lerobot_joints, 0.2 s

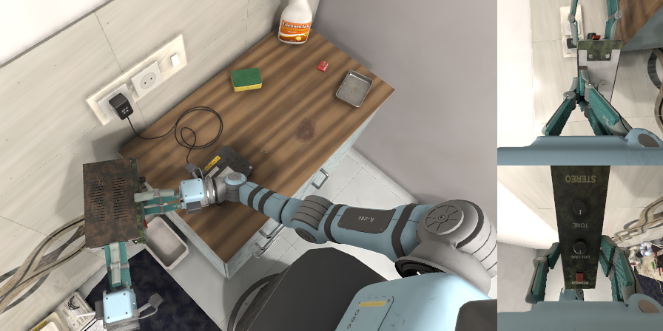R joints 30 -3 36 -67 53 -33, 572 -14 136, 66 75 7, 3 7 -100, 65. L joints 9 7 82 95 -41 -4, 532 108 172, 77 -64 0, 6 8 -100, 0. Torso joints 372. Camera 247 53 952, 20 -34 -92, -80 -59 4
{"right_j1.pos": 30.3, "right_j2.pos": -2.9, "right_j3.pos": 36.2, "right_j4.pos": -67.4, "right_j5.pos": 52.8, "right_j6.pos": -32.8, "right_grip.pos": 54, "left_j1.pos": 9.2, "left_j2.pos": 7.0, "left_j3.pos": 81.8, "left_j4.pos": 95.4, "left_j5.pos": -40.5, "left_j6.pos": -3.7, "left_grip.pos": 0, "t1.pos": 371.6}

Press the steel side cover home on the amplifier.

{"right_j1.pos": 30.3, "right_j2.pos": -3.5, "right_j3.pos": 36.1, "right_j4.pos": -66.7, "right_j5.pos": 54.4, "right_j6.pos": -34.3, "right_grip.pos": 46, "left_j1.pos": 8.9, "left_j2.pos": 7.1, "left_j3.pos": 82.5, "left_j4.pos": 95.2, "left_j5.pos": -40.4, "left_j6.pos": -3.3, "left_grip.pos": 0, "t1.pos": 371.7}
